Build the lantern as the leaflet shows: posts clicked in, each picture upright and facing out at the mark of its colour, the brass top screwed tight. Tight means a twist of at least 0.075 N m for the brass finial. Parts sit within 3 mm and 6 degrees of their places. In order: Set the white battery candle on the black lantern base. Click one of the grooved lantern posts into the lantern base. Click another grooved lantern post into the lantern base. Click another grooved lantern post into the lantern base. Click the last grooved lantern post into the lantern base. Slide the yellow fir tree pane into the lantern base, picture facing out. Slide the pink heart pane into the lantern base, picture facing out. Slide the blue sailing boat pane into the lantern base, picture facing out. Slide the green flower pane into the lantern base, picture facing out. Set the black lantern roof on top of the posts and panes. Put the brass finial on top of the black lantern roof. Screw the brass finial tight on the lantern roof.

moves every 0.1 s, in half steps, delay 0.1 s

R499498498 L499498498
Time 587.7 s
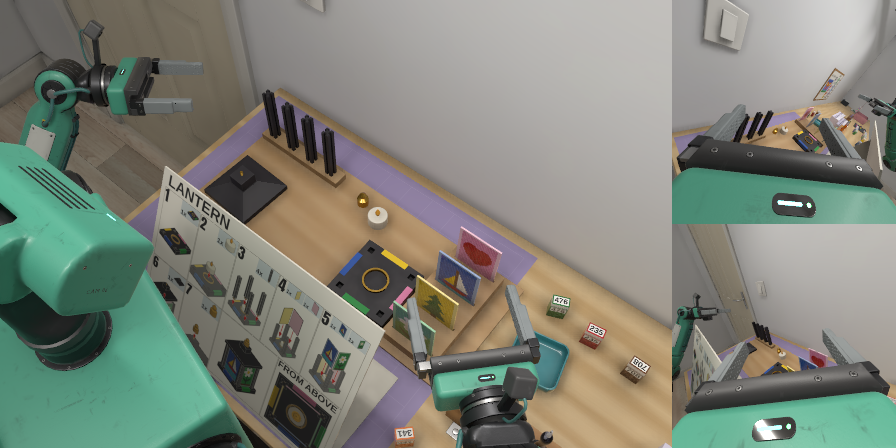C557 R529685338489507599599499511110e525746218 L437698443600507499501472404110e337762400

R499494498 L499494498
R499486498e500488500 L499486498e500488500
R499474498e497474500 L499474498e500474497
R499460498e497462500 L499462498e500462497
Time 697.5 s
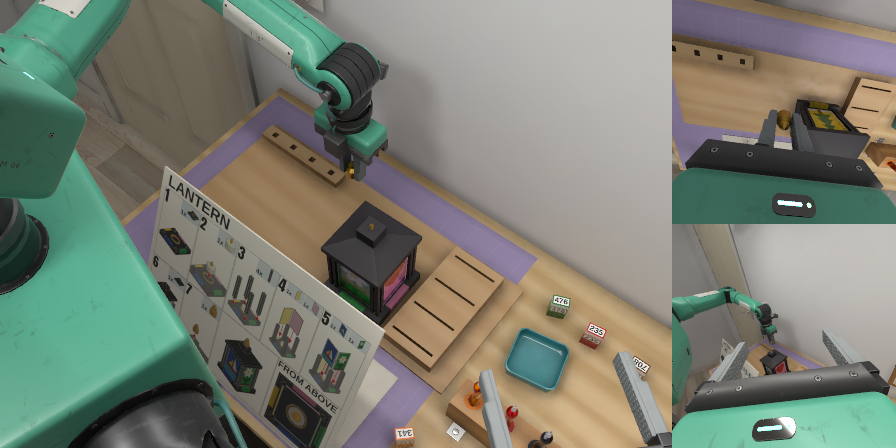C557 R541645301489507599599499511110e503714210 L498722414501600500578500438021e425646468

L505436431500430500500
L510450421500430500500
L516466419498432501500e567484471
L522480420498436501500e571488464
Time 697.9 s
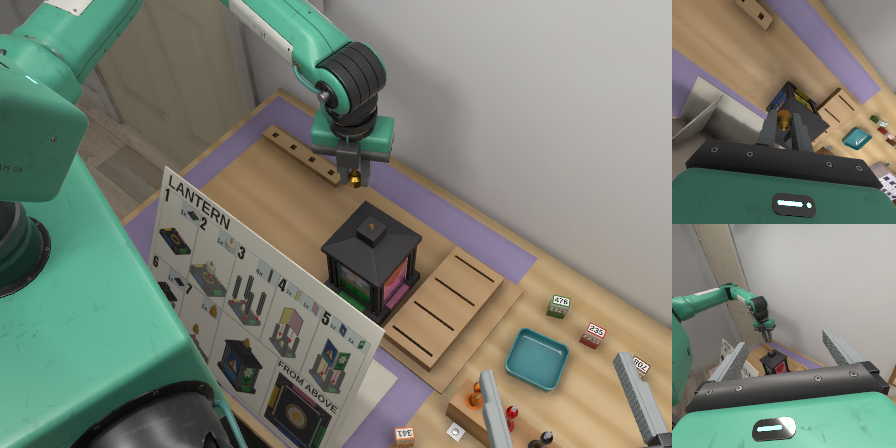C557 R541645301489507599599499511110e504715210 L500709398500600501599500485021e433641465

Re502498499 L522496430500444500500
L516506445499456498500
L511512463499468498500
L502518477499480498500
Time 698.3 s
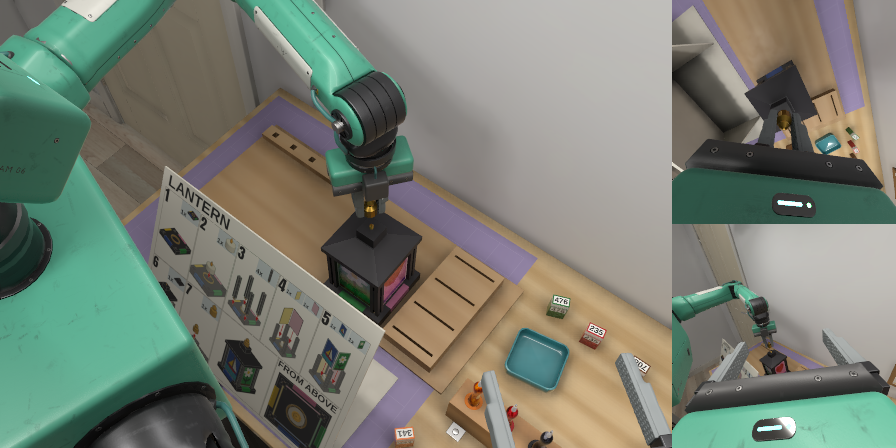C557 R541645300489507599599499511110e504714209 L504709384500600501597500522021e447639457

L501510492499490498500
hold
L497498500500500500500
hold
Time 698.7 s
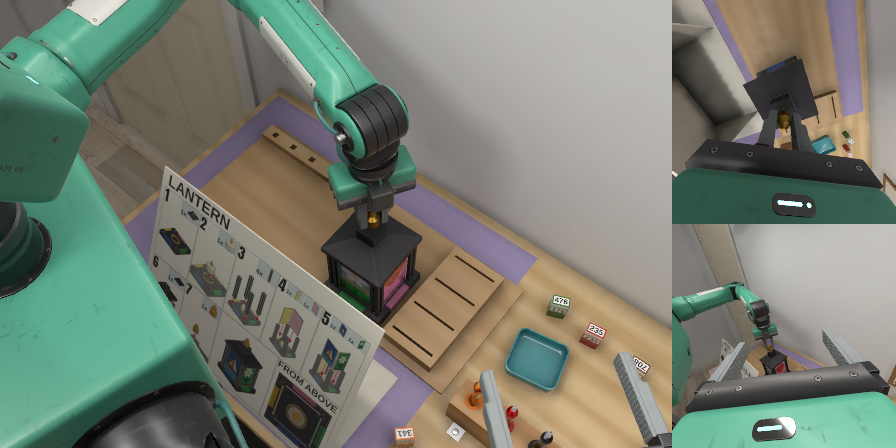C557 R541645301489507599599499511110e503715209 L505711383500600500596500529021e449641456

hold
hold
L495498504501500502500
L495500507
L495506504
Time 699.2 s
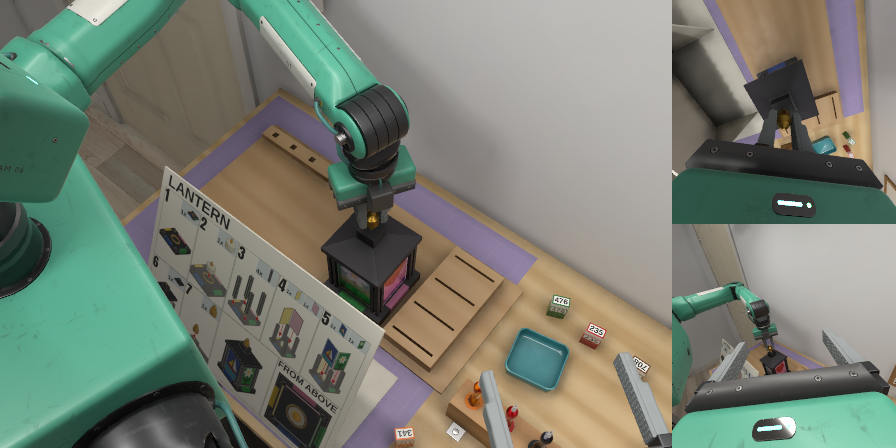C557 R541645301489507599599499511110e503715209 L505711383500600501596500529021e450641456

L496512501
L497514500
L498512501
L498506501
